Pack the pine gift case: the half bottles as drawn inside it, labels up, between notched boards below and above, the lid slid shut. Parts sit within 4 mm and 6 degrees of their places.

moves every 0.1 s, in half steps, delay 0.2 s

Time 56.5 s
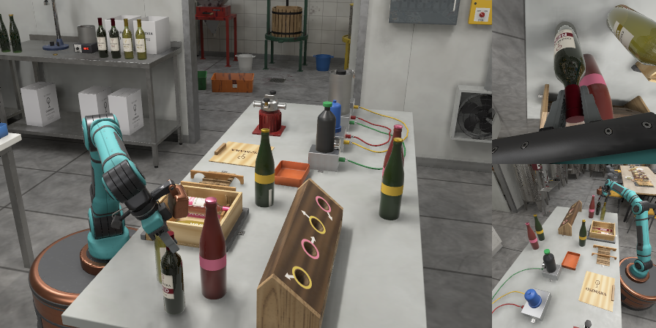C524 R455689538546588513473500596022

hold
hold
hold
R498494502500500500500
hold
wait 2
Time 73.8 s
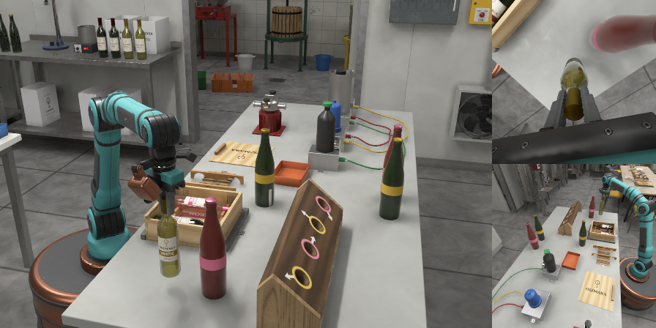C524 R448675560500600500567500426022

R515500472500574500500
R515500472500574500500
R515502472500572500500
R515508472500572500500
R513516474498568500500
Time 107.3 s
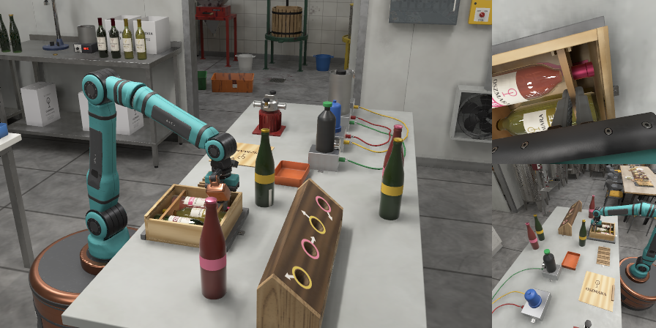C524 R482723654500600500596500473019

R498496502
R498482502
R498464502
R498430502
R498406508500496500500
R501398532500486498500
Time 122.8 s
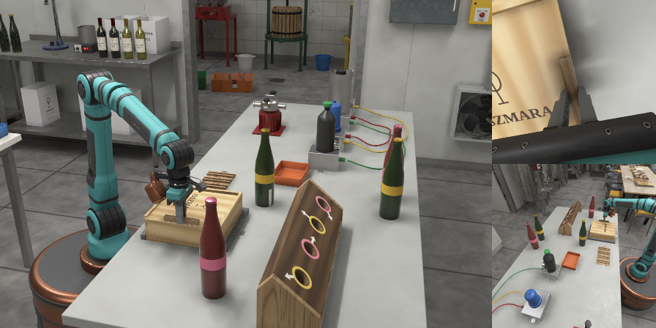C524 R450714619500600500473500404015

hold
hold
R498496502
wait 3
R500498504500500500519
hold
hold
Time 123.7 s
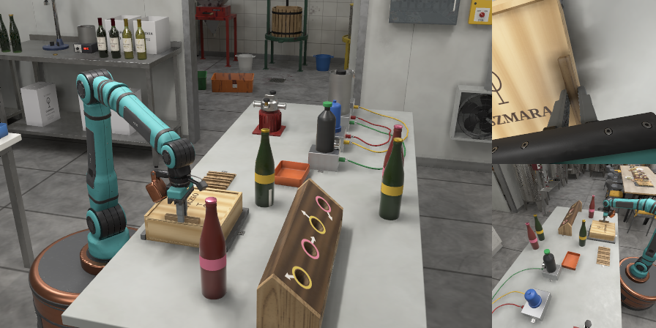C524 R450714620500600500473500404015

hold
R498496500
R498486502
R500470504
R500438506
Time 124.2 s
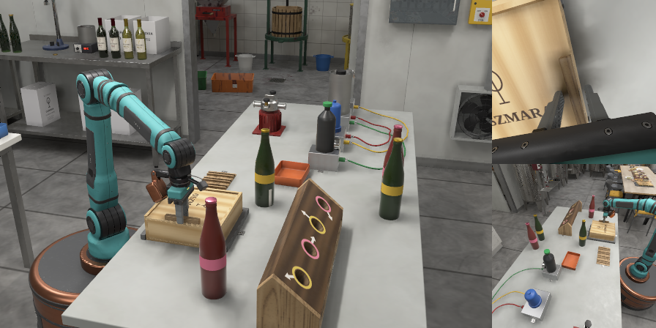C524 R450714620500600500473501404034

R500408504
R498384502
R498380502
R498398502
R498426502
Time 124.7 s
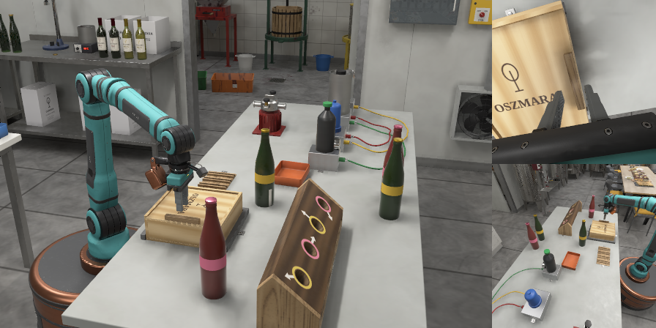C524 R450698620500600500473500404034

R498460502
hold
hold
hold
hold
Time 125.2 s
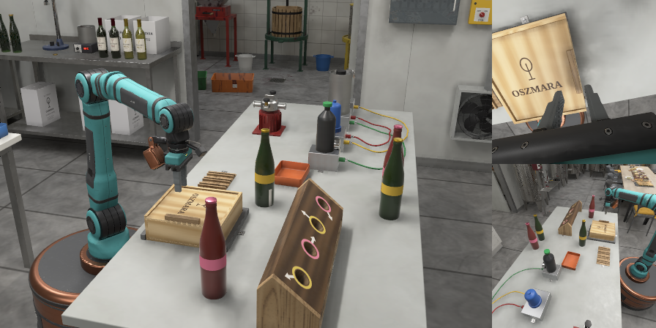C524 R450686620500600500473500404034

hold
hold
hold
hold
hold
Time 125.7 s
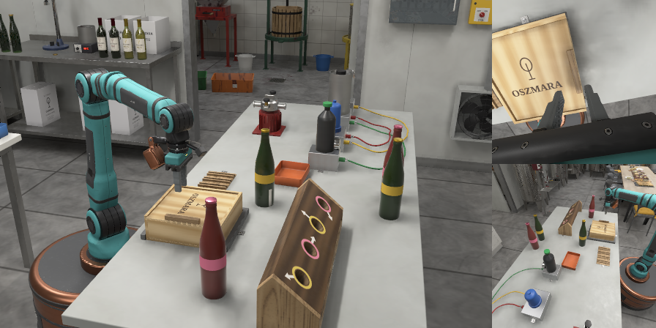C524 R450686620500600501473501404034

hold
hold
hold
hold
hold
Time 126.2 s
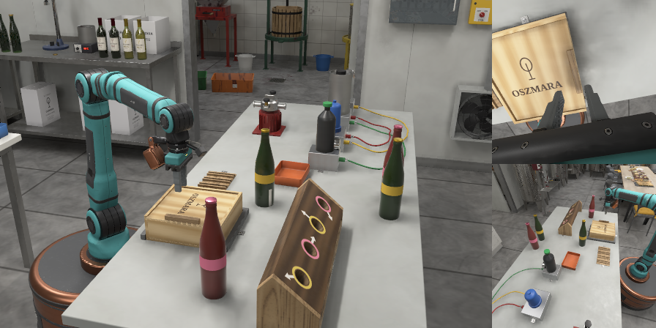C524 R450686621500600501473501404034

done
